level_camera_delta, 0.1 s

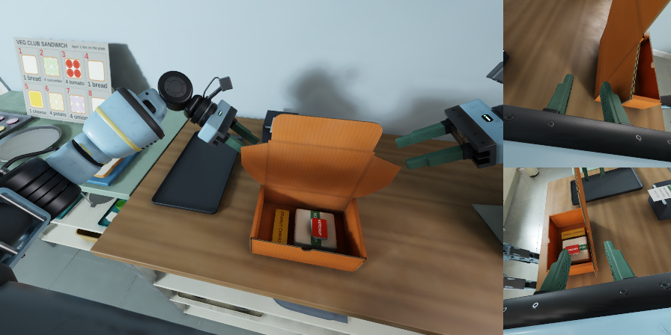R 294 260 299, -81 57 15, 18 -1 98, 50. L 0 334 404, 79 59 -17, -20 -1 -98, 40. Base. Camera 492, 0 71 70, 100 0 0

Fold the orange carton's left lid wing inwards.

R475514506500500500480 L500500500 B500500500
